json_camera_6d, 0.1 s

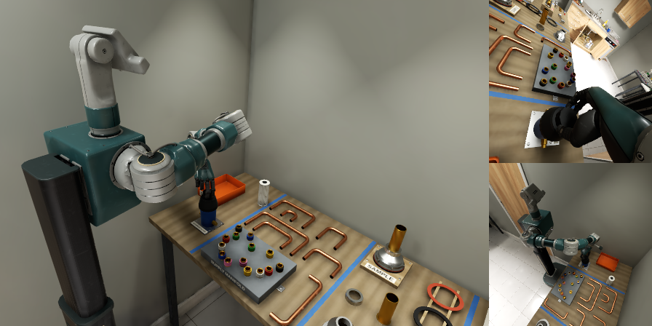R -153 119 1267, -6 88 47, 35 45 -82, 35, tips 23 23 124, 24 74 125, 3 72 125, -10 42 57, -22 42 51. Base. Camera 1711, 5 -88 -47
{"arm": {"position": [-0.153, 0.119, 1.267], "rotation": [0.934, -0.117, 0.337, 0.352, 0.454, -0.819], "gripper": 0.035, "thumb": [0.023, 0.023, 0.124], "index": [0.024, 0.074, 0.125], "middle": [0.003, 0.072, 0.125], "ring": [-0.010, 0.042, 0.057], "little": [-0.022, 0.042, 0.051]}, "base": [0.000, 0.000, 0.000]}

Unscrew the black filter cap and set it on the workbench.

{"arm": {"position": [-0.151, 0.116, 1.266], "rotation": [0.657, -0.317, 0.684, 0.752, 0.342, -0.564], "gripper": 0.021, "thumb": [0.017, 0.066, 0.105], "index": [0.021, 0.049, 0.118], "middle": [0.005, 0.051, 0.116], "ring": [-0.010, 0.043, 0.056], "little": [-0.022, 0.042, 0.051]}, "base": [0.000, 0.000, 0.000]}
